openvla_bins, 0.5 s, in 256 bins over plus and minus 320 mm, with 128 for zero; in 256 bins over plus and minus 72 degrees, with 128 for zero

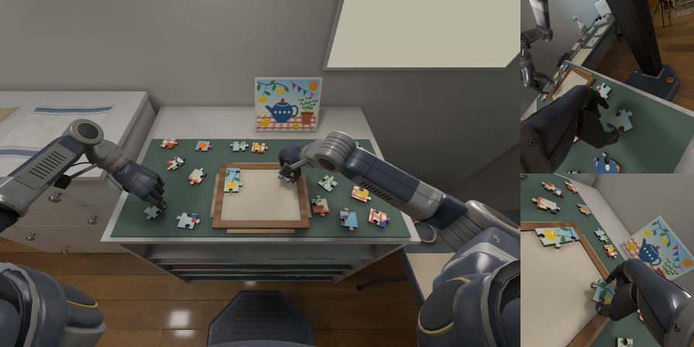R 89 -3 666, -2 58 82, -48 -72 50, 27, tips 15 18 124, 15 75 125, 6 44 69, -10 41 61, -22 40 55. L -322 86 620, 3 59 80, -89 -35 29, 32, tips 15 -15 124, 15 -79 125, 6 -44 74, -10 -40 66, -21 -39 60. Base. Head 0 54. Camera 607, 0 -59 -81

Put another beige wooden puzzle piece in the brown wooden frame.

84 123 135 128 152 161 32 128 128 128 128 128 128 128 128 128 128 128 127 128 128 128 126 129 129 128 127 126 85 128 128 128 128 128 128 128 128 128 128 128 128 128 128 128 128 128 128 128 128
